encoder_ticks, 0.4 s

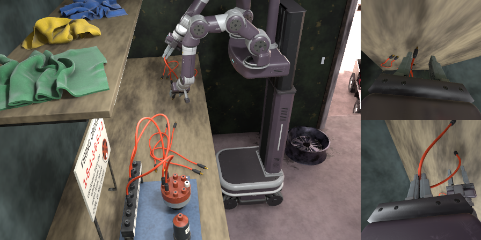R joints -27 -2 57 80 -53 19 -11, 511 -29 1105, 58 -1 -82, -81 8 -58, 6. L joints -1 48 34 92 -68 -39 -8, 473 50 900, 30 -59 -75, 95 24 19, 45. Torso joints 815. Base. Camera 462 1599 1831, 0 -81 -58, -100 5 -6
1744,2025,2702,2961,1442,2270,1919,6,2034,2592,2435,3093,1269,1604,1955,45,815,0,0,2048

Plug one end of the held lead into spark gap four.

1743,2025,2702,2962,1442,2270,1919,0,1997,2676,2448,2997,1279,1566,1860,34,815,0,0,2048
